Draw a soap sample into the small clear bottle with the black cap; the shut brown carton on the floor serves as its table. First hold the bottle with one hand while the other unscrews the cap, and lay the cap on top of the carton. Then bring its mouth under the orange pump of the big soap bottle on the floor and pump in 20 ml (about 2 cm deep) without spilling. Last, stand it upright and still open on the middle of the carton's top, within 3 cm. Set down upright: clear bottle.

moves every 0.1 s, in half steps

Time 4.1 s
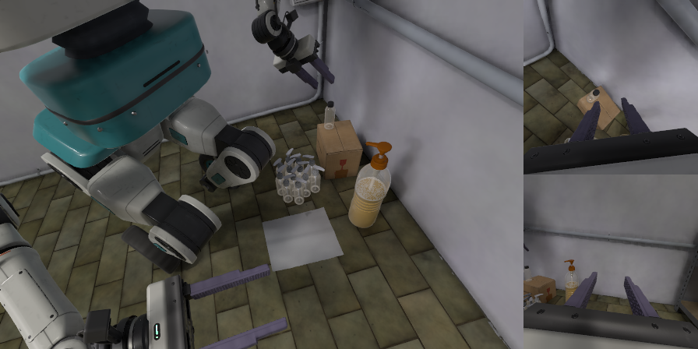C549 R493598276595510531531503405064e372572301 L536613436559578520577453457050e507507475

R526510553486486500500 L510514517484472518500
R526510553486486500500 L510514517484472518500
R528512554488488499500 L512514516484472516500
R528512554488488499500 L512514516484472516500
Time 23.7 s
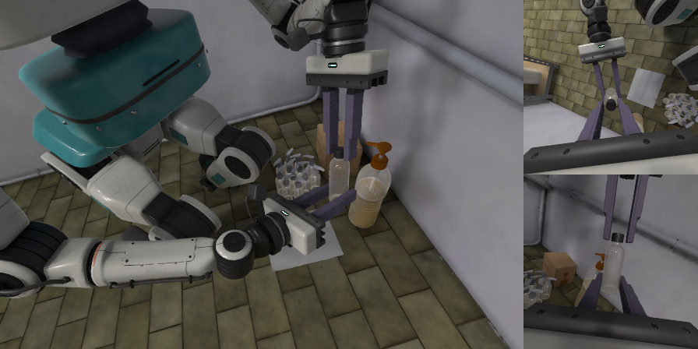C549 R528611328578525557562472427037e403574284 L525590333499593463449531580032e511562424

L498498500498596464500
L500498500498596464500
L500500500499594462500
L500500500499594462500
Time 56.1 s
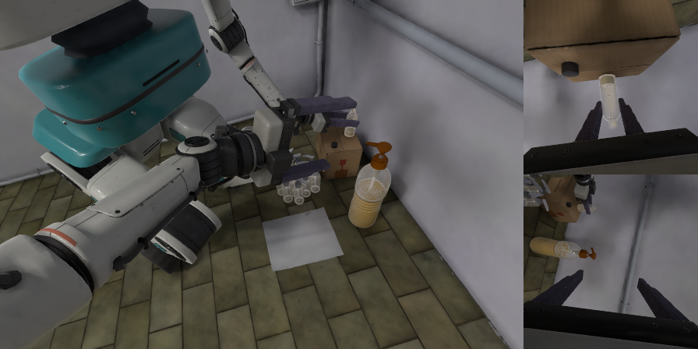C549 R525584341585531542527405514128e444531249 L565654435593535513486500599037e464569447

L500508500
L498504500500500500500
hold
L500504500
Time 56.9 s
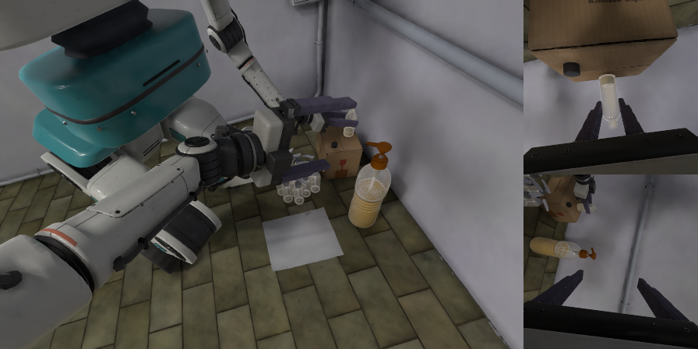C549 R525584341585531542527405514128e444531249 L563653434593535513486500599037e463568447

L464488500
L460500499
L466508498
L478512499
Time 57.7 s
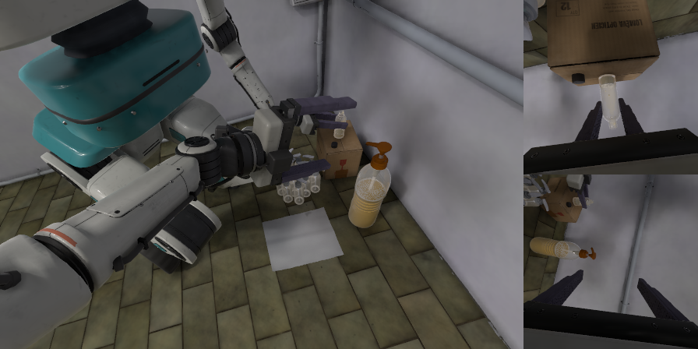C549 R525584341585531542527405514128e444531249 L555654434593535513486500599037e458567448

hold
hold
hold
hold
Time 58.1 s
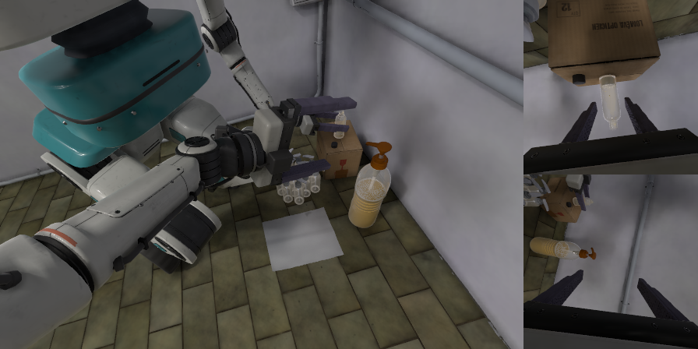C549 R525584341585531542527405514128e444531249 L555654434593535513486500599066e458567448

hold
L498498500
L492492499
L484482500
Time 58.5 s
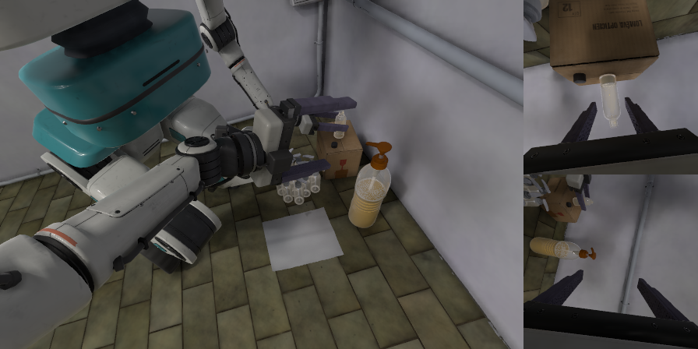C549 R525584341585531542527405514128e444531249 L554653434593535513486500599066e457567448

L470468496500500502500
L460458495499500506500
L456452495499500512500
L458450495498498518500
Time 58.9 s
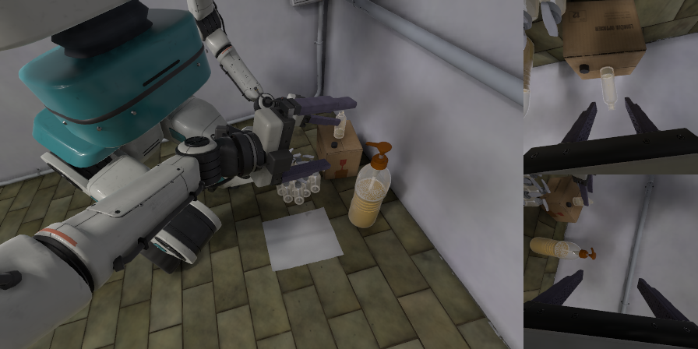C549 R525584341585531542527405514128e444531249 L545644433590542513486500599066e448560455

L460452495497500524500
L464452496497500528500e472444547
L466452494494500530500e496442554
L467458492495500528500
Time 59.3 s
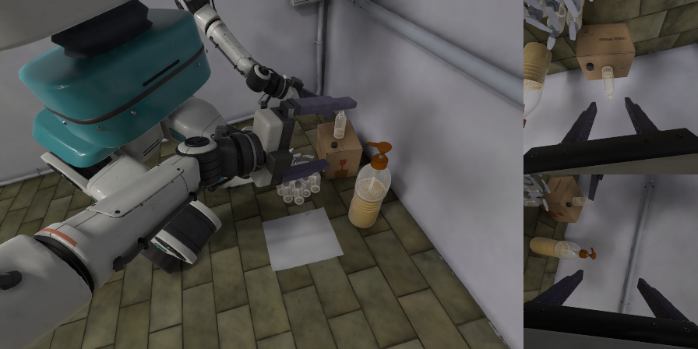C549 R525584341585531542527405514128e444531249 L537633432579561511485500599066e441548465

L475470493497502522500
L484482496498500514500
L492492499499500506500
hold
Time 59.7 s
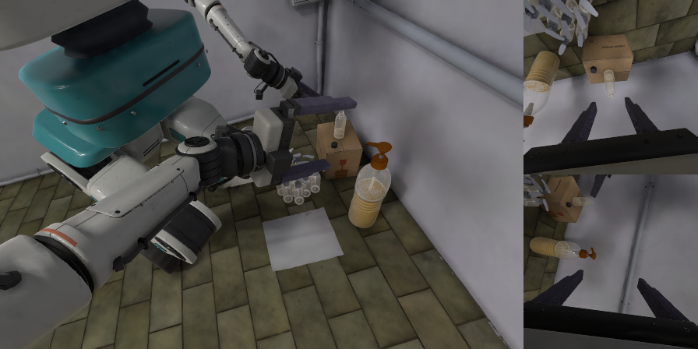C549 R525584341585531542527405514128e444531249 L533630431573568510486500599066e444542471

hold
hold
hold
hold
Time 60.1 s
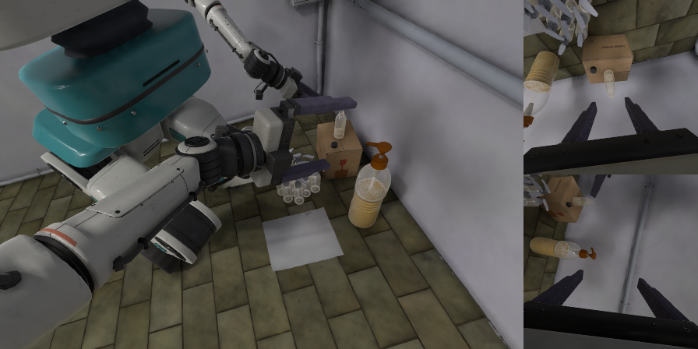C549 R525584341585531542527405514128e444531249 L533630431573568510486500599066e444542471

hold
hold
hold
hold
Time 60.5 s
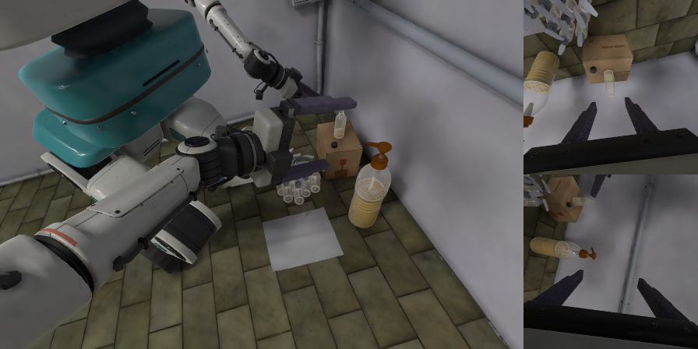C549 R525584341585531542527405514128e444531249 L533630431573568510486500599066e444542471

hold
hold
hold
hold
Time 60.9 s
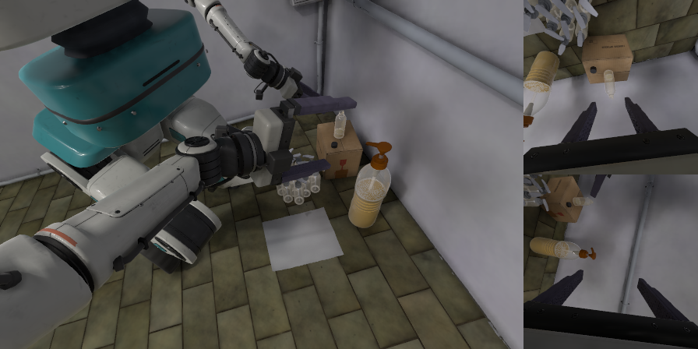C549 R525584341585531542527405514128e444531249 L534630431573568510486500599066e444542471

hold
hold
hold
hold
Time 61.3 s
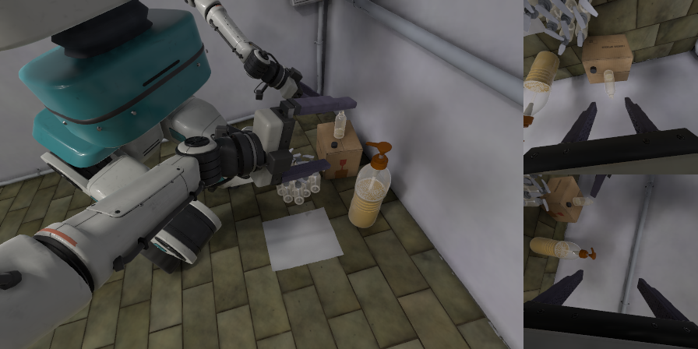C549 R525584341585531542527405514128e444531249 L534630431573568510486500599066e444542471

done
